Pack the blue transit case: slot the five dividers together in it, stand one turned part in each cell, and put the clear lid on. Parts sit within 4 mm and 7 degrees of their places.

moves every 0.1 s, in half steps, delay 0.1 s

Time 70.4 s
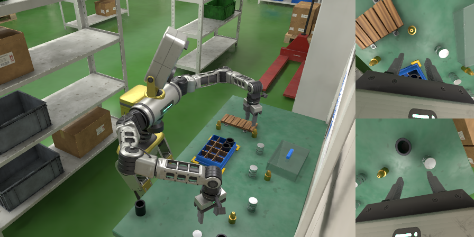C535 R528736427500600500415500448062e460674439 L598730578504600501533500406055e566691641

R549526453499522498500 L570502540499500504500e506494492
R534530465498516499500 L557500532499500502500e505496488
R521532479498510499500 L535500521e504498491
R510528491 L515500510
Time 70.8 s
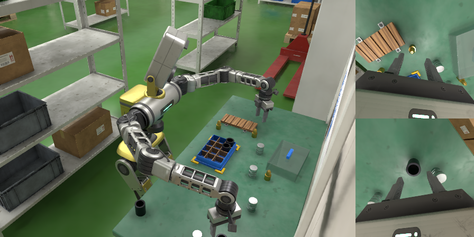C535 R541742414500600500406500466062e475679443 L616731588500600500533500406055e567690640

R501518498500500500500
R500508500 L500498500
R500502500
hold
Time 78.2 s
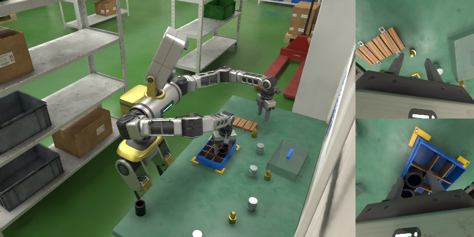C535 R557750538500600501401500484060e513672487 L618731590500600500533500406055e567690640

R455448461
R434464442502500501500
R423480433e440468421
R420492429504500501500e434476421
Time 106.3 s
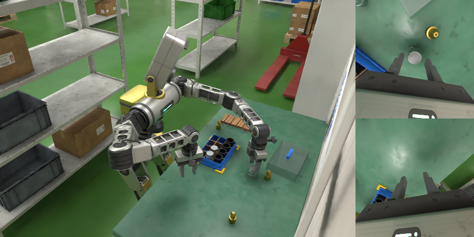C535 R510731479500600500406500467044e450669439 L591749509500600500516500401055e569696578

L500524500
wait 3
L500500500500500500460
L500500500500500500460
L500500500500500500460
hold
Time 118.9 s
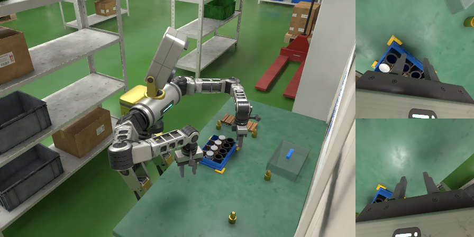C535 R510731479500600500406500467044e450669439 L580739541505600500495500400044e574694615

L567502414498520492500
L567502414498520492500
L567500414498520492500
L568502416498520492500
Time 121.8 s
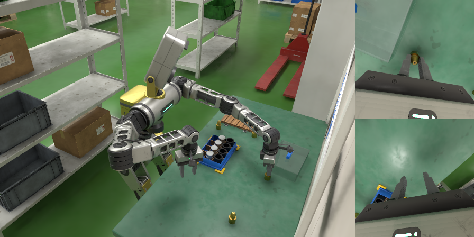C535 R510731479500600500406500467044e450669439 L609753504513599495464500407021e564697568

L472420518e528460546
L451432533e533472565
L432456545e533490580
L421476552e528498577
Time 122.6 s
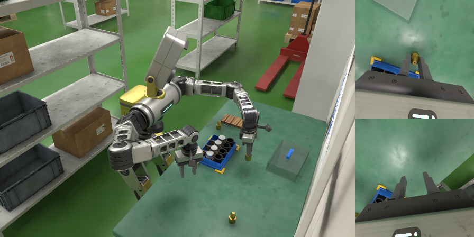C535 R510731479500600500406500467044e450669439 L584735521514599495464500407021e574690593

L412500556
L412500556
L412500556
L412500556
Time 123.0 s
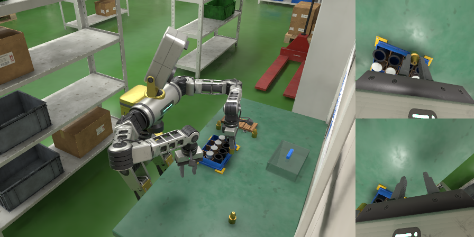C535 R510731479500600500406500467044e450669439 L568735531514599495464500407021e575691604

L412500556
L415500553e500496515
L424502549e501496510
L438506538e501502504
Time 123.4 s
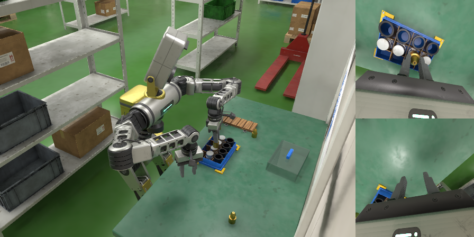C535 R510731479500600500406500467044e450669439 L547735544514599495464500407021e575692609

L454514528e499506496
L471520516
L488524508
L496520501
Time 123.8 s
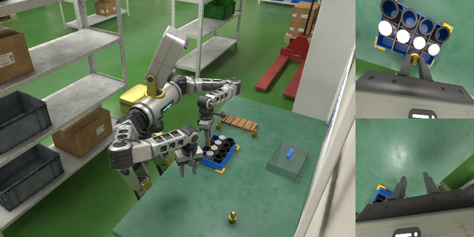C535 R510731479500600500406500467044e450668439 L538739550513599495464500407021e575693609

L500510500
hold
hold
L499512498
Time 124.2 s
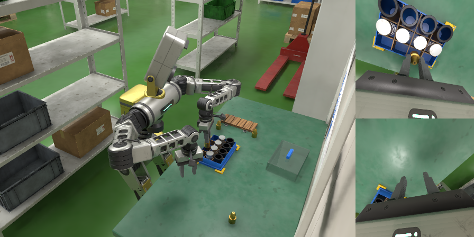C535 R510731479500600500406500467044e450669439 L538741550513599495464500407021e575695610

L499526498
L500536500
L500542500
L500538500
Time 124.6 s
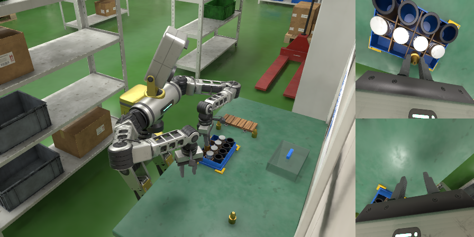C535 R510731479500600500406500467044e450668439 L538747550513599495464500407021e574697610

L500530500
L500516500
hold
hold
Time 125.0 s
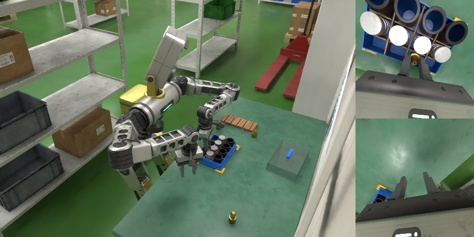C535 R510731479500600500406500467044e450668439 L539752550513599495464500407022e574701611

L500502500500500500517
hold
hold
hold
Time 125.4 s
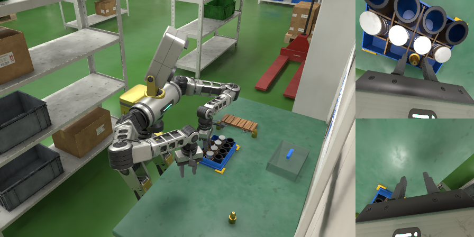C535 R510731479500600500406500467044e450669439 L539753550513599495464500407038e574701610

L500484500
L500456500
L510440514
L527446536501500502500
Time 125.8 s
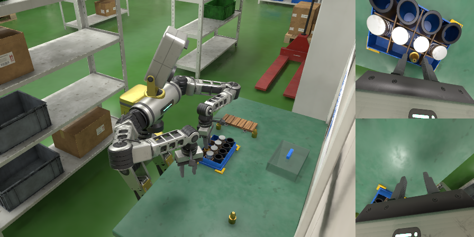C535 R510731479500600500406500467044e450669439 L539748550513599495464500407038e574699610

L546464558501500504500
L556482573502500506500
L560494580504500507500
L557498584504500507500
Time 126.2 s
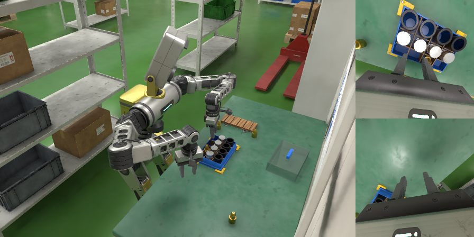C535 R510731479500600500406500467044e450669439 L549740563510599496464499407038e572694628

L550500588504500505500
L541502592504500505500
L529500596502500506500
L518500599502500506500
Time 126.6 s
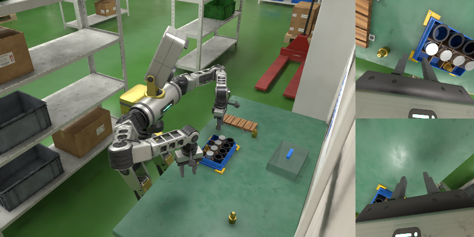C535 R510731479500600500406500467044e450669439 L559740582505600498464500407038e559692653

L507502596504500505500
L504502588504500505500
L504508572e430492545
L502516549502500501500e452500528
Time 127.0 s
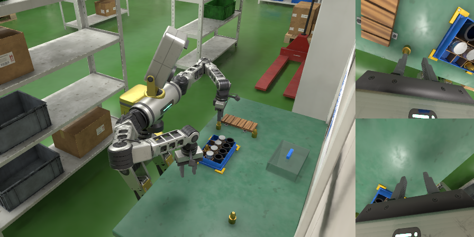C535 R510731479500600500406500467044e450669439 L560740602501600499464500407038e539689670

L500522529502500501500
L501524512
L501520502
L500510500
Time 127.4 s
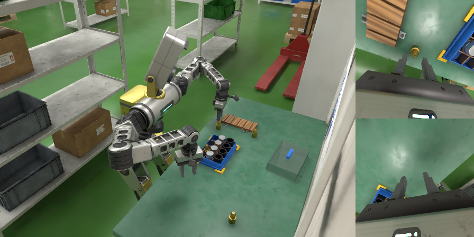C535 R510731479500600500406500467044e450669439 L560745608500600500464500407038e532688674

hold
hold
hold
L501514498
L501528498
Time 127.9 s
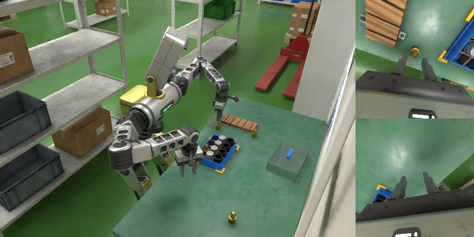C535 R510731479500600500406500467044e450669439 L560746608500600500464500407038e532688674

L500536500
L500536500
L500524500
hold
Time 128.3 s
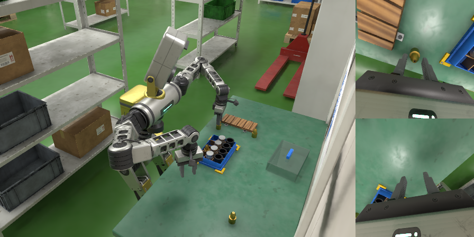C535 R510731479500600500406500467044e450669439 L560752607500600500464500407038e533688673

hold
hold
L500498500500500500462
hold
L500500500
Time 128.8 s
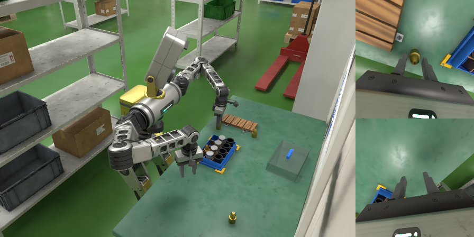C535 R510731479500600500406500467044e450669439 L561754607500600500464500407037e533688673

hold
L499486498
L499460496
L496438485
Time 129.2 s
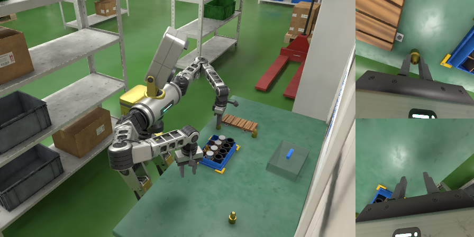C535 R510731479500600500406500467044e450669439 L561753607500600500464500407021e533688673

L488428466
L480436443
L475454426
L470474415
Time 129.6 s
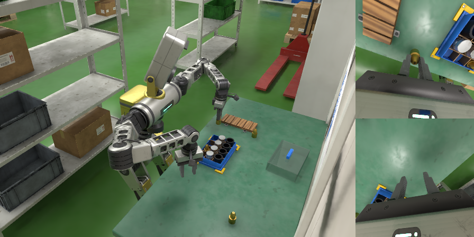C535 R510731479500600500406500467044e450669439 L559740602500600500465500407021e540689670

L468486409
L468494409e586504407
L470500409e577498397
L471502413
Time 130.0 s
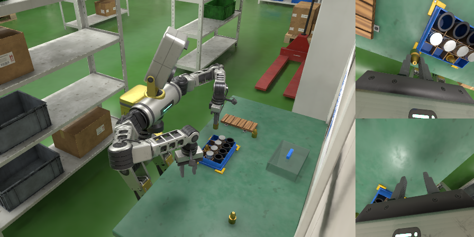C535 R510731479500600500406500467044e450669439 L552735581500600501464501407021e559691652

L472504423
L478508438
L482514453
L489518470
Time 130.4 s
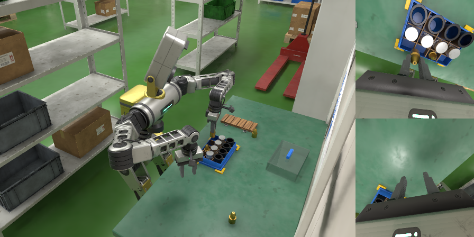C535 R510731479500600500406500467044e450669439 L546736565500600500464501407021e571692631

L496520487
L499516498
L499508502
hold
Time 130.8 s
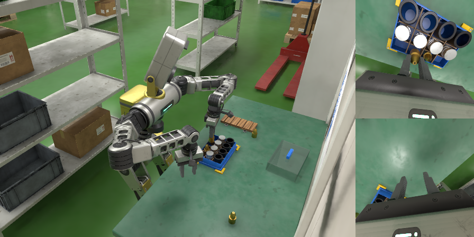C535 R510731479500600500406500467044e450669439 L545740561500600500464500407021e572694627

hold
hold
L500512500
L500526500
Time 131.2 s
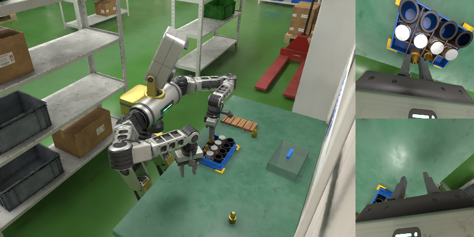C535 R510731479500600500406500467044e450669439 L544741561500600500464500407021e572695627

L500538500
L500542500
L498538501
L500528500
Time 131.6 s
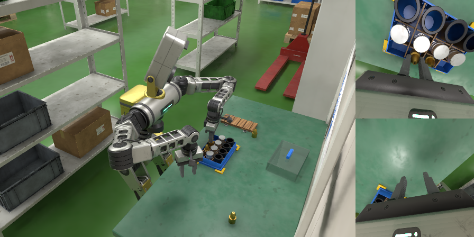C535 R510731479500600500406500467044e450669439 L544750561500600500464500407021e571699627

L500516500
L500504500
hold
hold
L500502500500500500517
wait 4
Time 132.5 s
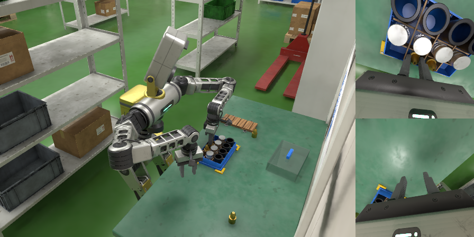C535 R510731479500600500406500467044e450669439 L544753561500600500464500407021e571701628

hold
hold
hold
L500484500
L502454501
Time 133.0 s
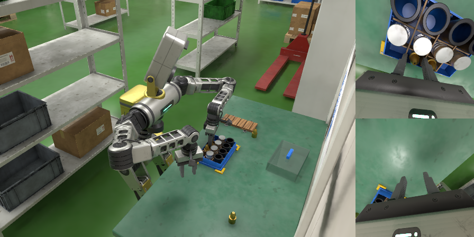C535 R510731479500600500406500467044e450669439 L544753561500600500464500407038e571701628

L523440508
L557448523500496500500
L583466535500494500500
L595482540500492500500
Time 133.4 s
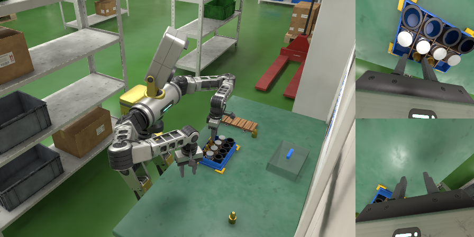C535 R510731479500600500406500467044e450669439 L550742563500600500465500406038e570695632

L599492540500492500500
L601496540500492500500
L601498540500494500500
L601500540500494500500e489492520
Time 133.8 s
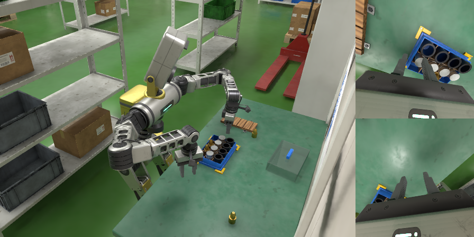C535 R510731479500600500406500467044e450669439 L568740571500600500470500405038e565694643

L601502540499492498500e492492515
L601502540501492498500
L595502540502492499500
L587506535500494500500
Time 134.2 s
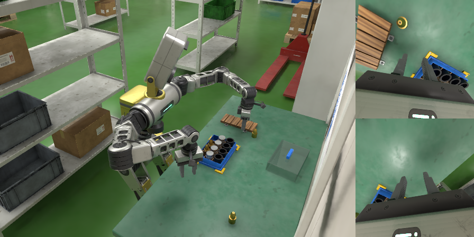C535 R510731479500600500406500467044e450669439 L593740581500600500476500403038e563693646

L573510529499494498500
L556514521
L534518511
L516524504
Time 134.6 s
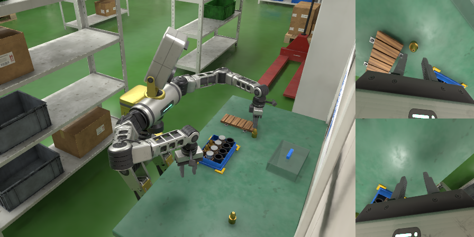C535 R510731479500600500406500467044e450669439 L609742588499600500480499402038e565694644

L502520501
L498510501
L500502500500498500500
hold
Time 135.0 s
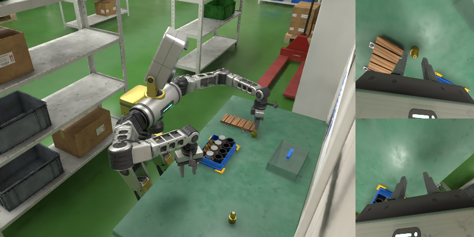C535 R510731479500600500406500467044e450669439 L611745588500600500480500402038e565695644

hold
L499514498
L499528498
L498536501
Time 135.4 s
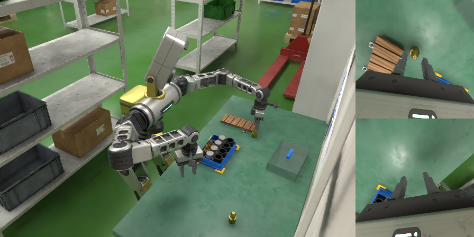C535 R510731479500600500406500467044e450669439 L611747588500600500481500402038e565695644

L500536500
L501524502
hold
hold
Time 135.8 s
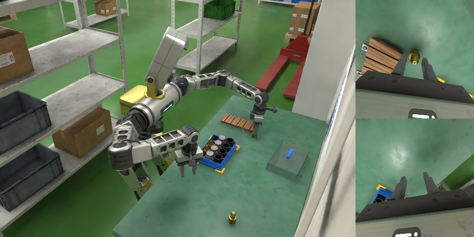C535 R510731479500600500406500467044e450669439 L611754588500600500481500402038e565697644

hold
L500500500500500500462
hold
hold
hold
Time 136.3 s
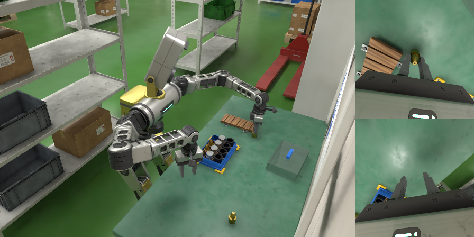C535 R510731479500600500406500467044e450669439 L611754588500600500481500402023e565697644

L499484498
L498456499
L488432495e499476504
L469422492e496472509
